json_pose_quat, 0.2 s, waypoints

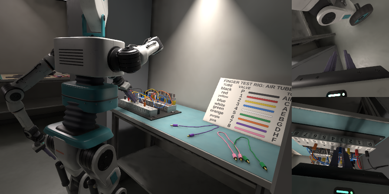R 401 -28 924, 65 -21 -74, 30 95 0, 12. L 64 372 513, 49 -19 -85, -77 36 -52, 30. Base. Camera -566 -694 1207, 84 49 -21, 52 -86 5
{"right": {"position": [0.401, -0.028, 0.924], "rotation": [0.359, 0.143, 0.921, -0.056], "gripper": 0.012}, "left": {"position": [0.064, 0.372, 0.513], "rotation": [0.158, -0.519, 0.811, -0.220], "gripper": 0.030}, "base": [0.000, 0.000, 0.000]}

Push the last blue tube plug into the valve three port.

{"right": {"position": [0.399, -0.027, 0.927], "rotation": [0.360, 0.143, 0.920, -0.056], "gripper": 0.027}, "left": {"rotation": [0.159, -0.519, 0.810, -0.221]}}
